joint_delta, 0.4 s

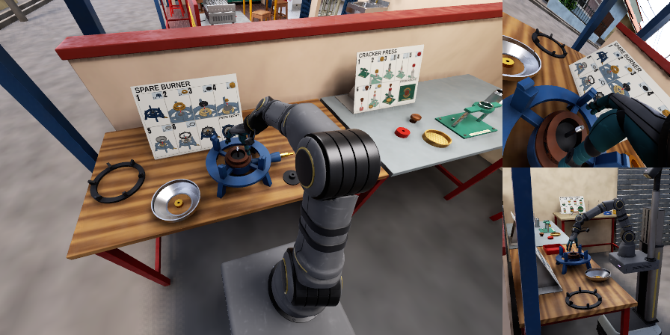R joints 15 13 11 104 38 41 -66, 516 49 962, -1 4 -100, 79 61 2, 81, tips 12 -10 103, 18 89 104, 3 90 105. Torso joints 489. Base. Camera 14 138 1456, 62 -17 -77, -27 -96 0

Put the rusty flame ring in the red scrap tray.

R497512504497487497470500t500500500i500500500m500500500
